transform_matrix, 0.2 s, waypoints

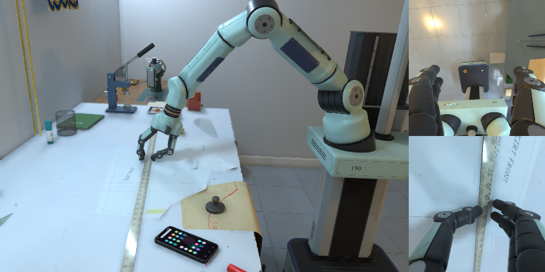R 66 -870 15, 2 -34 -94, 8 -94 34, 20, tips 0 1 171, 15 43 180, -15 43 180. L 527 -73 295, 0 0 -100, 0 -100 0, 152, tips 0 92 177, 15 -91 178, -15 -91 178. Camera 1205 -692 526, -94 0 -35, -1 100 4
right matrix: 0.997 0.079 0.021 0.066 0.081 -0.937 -0.340 -0.870 -0.007 0.341 -0.940 0.015; gripper: 0.020; thumb: 0.000 0.001 0.171; index: 0.015 0.043 0.180; middle: -0.015 0.043 0.180
left matrix: 1.000 0.000 0.000 0.527 0.000 -1.000 0.000 -0.073 0.000 0.000 -1.000 0.295; gripper: 0.152; thumb: 0.000 0.092 0.177; index: 0.015 -0.091 0.178; middle: -0.015 -0.091 0.178

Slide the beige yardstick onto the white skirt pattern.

right matrix: 0.997 0.078 0.021 0.066 0.081 -0.937 -0.340 -0.870 -0.007 0.341 -0.940 0.025; gripper: 0.021; thumb: 0.000 -0.001 0.172
